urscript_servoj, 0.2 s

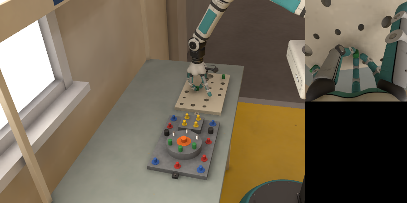R joints 30 61 90 0 29 -48, 545 -278 40, 0 0 -100, 95 31 0, 19, tips 0 -16 147, 111 -36 131, 11 15 147, -11 14 147, -113 -36 129. Torso joints 874. Base. Camera 439 1168 942, 20 -80 -56, -98 -19 -8
servoj([0.5213, 1.0629, 1.5707, 0.0000, 0.5081, -0.8378])
rq_move(224)
set_thumb([0.000, -0.016, 0.147])
set_index([0.111, -0.036, 0.131])
set_middle([0.011, 0.015, 0.147])
set_ring([-0.011, 0.014, 0.147])
set_little([-0.113, -0.036, 0.129])
set_torso([0.874])
set_base([0.000, 0.000, 0.0000])

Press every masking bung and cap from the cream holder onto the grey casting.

servoj([0.5214, 1.0627, 1.5716, -0.0001, 0.5060, -0.8377])
rq_move(238)
set_thumb([0.000, -0.011, 0.147])
set_index([0.113, -0.037, 0.129])
set_middle([0.008, 0.011, 0.147])
set_ring([-0.008, 0.010, 0.147])
set_little([-0.112, -0.036, 0.129])
set_base([0.000, 0.000, 0.0001])
